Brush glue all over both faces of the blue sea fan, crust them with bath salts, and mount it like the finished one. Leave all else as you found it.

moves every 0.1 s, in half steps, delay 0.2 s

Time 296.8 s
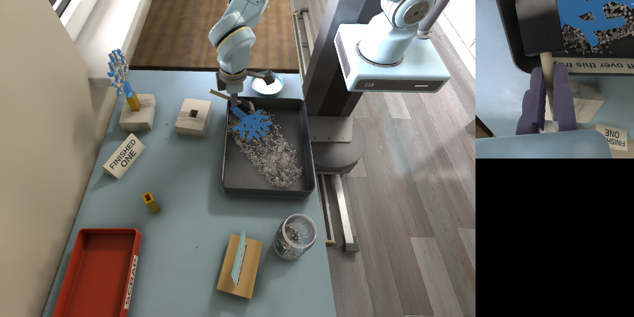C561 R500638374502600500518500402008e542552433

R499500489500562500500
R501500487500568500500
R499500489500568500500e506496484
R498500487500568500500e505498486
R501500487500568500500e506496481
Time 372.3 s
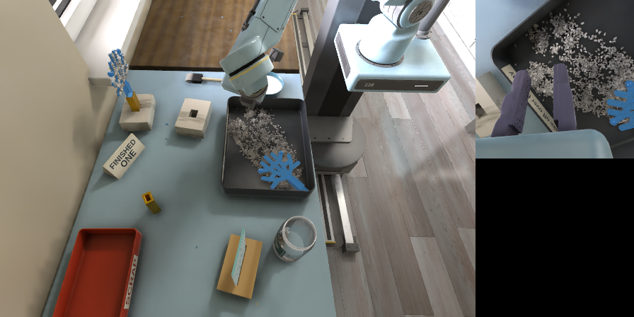C561 R514628372514588545595501469025e546554416

R463504563516432501500e507472528
R464504562514434502500e506470538
R462506560514434505500e508470539
R464506559515432508500e511468545
R464508559512434508500
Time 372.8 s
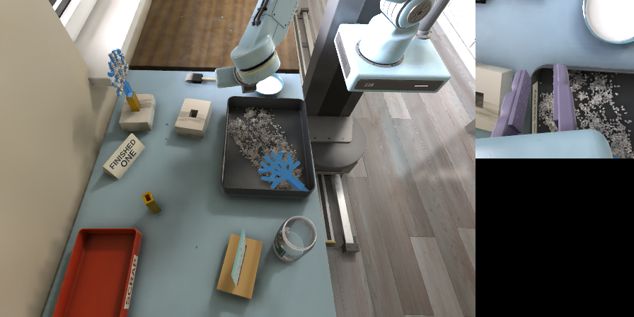C561 R504629387485582556597501525025e548548421

R461508559510434509500
R461508556512434511500e510472557
R463510553511434512500e508478563
R465512552506436514500e508482566
R469516550505440512500e504490568
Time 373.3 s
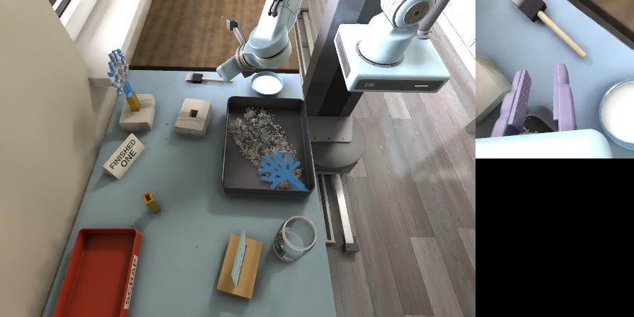C561 R494631403446572543562500578025e550540435

R474518541503448511500e499500564
R481522531502460510500e493510553
R488522519500472506500
R493518507500486503500
R496512504
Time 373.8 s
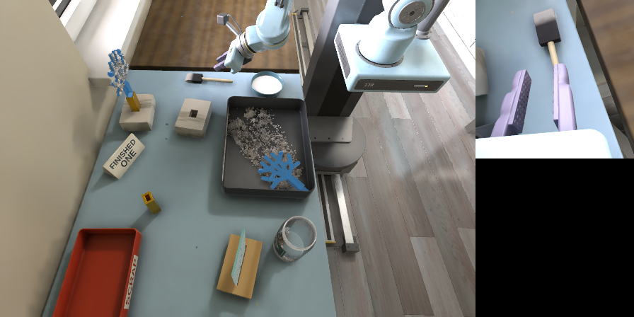C561 R486635415423563512516500599025e551539452

hold
R500502500500500500500
hold
hold
R494506500
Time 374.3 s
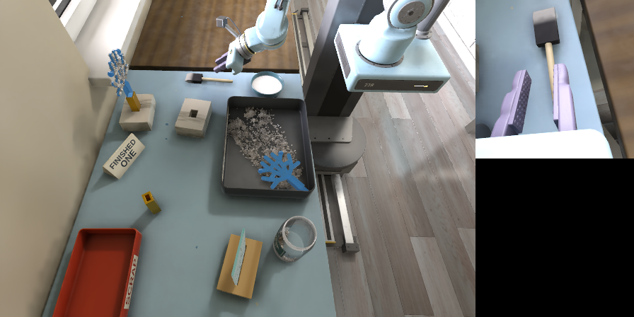C561 R485638416422562507510500600025e549541454

R486514501
R477526501
R475536501
R473540500
R477536501
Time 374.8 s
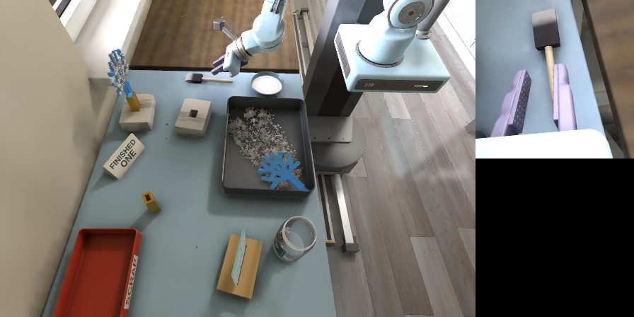C561 R481642416422562508510500600025e545546454

R485530502
R490524499500502500492e483524501
R496518496
R497510495500500500493
R500506494
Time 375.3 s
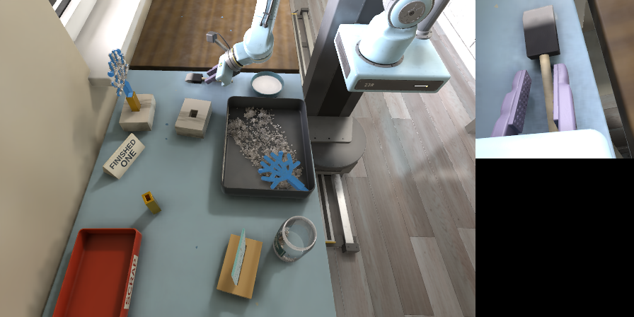C561 R477651416422562508511500599019e540553453

hold
hold
R500500500500500500483
hold
hold
